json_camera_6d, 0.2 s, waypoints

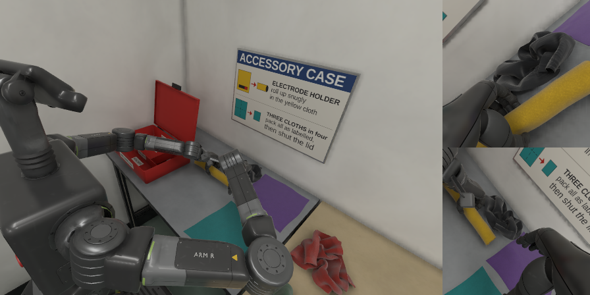R 56 136 869, -1 78 62, 37 -57 73, 96, tips 15 -12 123, 21 104 125, 4 107 125, -12 107 122, -27 101 104. L -43 121 1145, 4 77 63, -71 47 -53, 40, tips 15 -18 125, 21 -72 125, 4 -73 125, -12 -73 122, -27 -90 109. Base. Camera 1559, 5 -83 -55
{"right": {"position": [0.056, 0.136, 0.869], "rotation": [-0.928, -0.242, 0.284, 0.373, -0.574, 0.729], "gripper": 0.096, "thumb": [0.015, -0.012, 0.123], "index": [0.021, 0.104, 0.125], "middle": [0.004, 0.107, 0.125], "ring": [-0.012, 0.107, 0.122], "little": [-0.027, 0.101, 0.104]}, "left": {"position": [-0.043, 0.121, 1.145], "rotation": [0.702, 0.426, -0.571, -0.711, 0.468, -0.525], "gripper": 0.040, "thumb": [0.015, -0.018, 0.125], "index": [0.021, -0.072, 0.125], "middle": [0.004, -0.073, 0.125], "ring": [-0.012, -0.073, 0.122], "little": [-0.027, -0.090, 0.109]}, "base": [0.000, 0.000, 0.000]}

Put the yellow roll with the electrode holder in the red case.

{"right": {"position": [0.056, 0.136, 0.869], "rotation": [-0.928, -0.242, 0.284, 0.373, -0.574, 0.729], "gripper": 0.096, "thumb": [0.015, -0.012, 0.123], "index": [0.021, 0.106, 0.124], "middle": [0.004, 0.107, 0.125], "ring": [-0.012, 0.107, 0.122], "little": [-0.028, 0.105, 0.102]}, "left": {"position": [-0.043, 0.121, 1.145], "rotation": [0.702, 0.426, -0.571, -0.711, 0.468, -0.525], "gripper": 0.022, "thumb": [0.015, -0.022, 0.125], "index": [0.021, -0.067, 0.125], "middle": [0.004, -0.068, 0.125], "ring": [-0.012, -0.068, 0.122], "little": [-0.027, -0.090, 0.109]}, "base": [0.000, 0.000, 0.000]}
